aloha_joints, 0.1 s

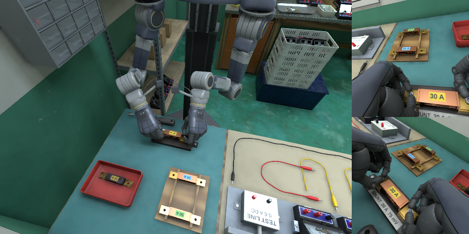R joints 36 25 -49 103 43 -82 5, 461 -60 38, -17 33 -93, 89 46 0, 0, tips 18 34 106, 19 56 108, 7 43 74, -10 40 65, -21 39 59. L joints -22 12 -9 112 -20 -87 62, 463 38 38, 17 -33 -93, -89 -46 1, 0, tips 18 -35 106, 19 -56 108, 7 -43 73, -10 -40 65, -21 -39 59. Torso joints 522. Base. Camera 847 106 633, -62 -17 -77, -25 97 0
[-0.392, 0.203, -0.166, 1.957, -0.346, -1.522, 1.077, 0.00, 0.018, -0.035, 0.106, 0.019, -0.056, 0.108, 0.007, -0.043, 0.073, -0.010, -0.040, 0.065, -0.021, -0.039, 0.059, 0.621, 0.438, -0.847, 1.802, 0.750, -1.432, 0.084, 0.00, 0.018, 0.034, 0.106, 0.019, 0.056, 0.108, 0.007, 0.043, 0.074, -0.010, 0.040, 0.065, -0.021, 0.039, 0.059, 0.522, 0.000, 0.000, 0.000]

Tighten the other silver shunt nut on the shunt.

[-0.259, 0.192, -0.103, 1.965, 0.008, -1.426, 0.608, 0.00, 0.018, -0.041, 0.103, 0.020, -0.050, 0.104, 0.007, -0.043, 0.071, -0.010, -0.040, 0.062, -0.020, -0.039, 0.057, 0.580, 0.289, -0.866, 1.948, 0.372, -1.393, 0.445, 0.00, 0.018, 0.039, 0.104, 0.020, 0.050, 0.105, 0.007, 0.043, 0.071, -0.010, 0.040, 0.063, -0.021, 0.040, 0.056, 0.521, 0.000, 0.000, 0.000]
